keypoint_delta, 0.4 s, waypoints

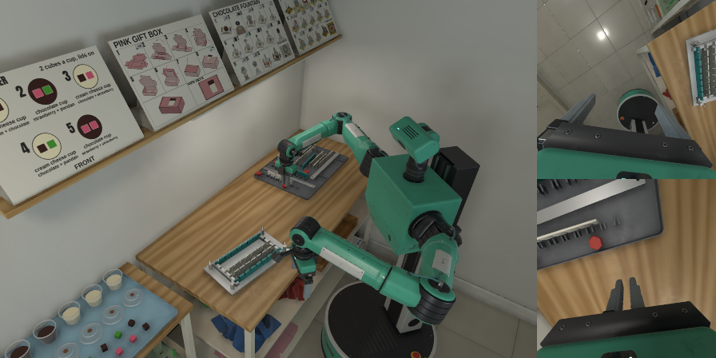R 113 1224 1646, 1 100 -1, 77 -2 -64, 12. L 124 1010 845, 0 100 0, -25 0 97, 110. Base. Camera 1329, 1 59 81, 100 -2 0

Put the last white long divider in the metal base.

R543501640500500499501500501 L500500500500499500500500500 B500500500
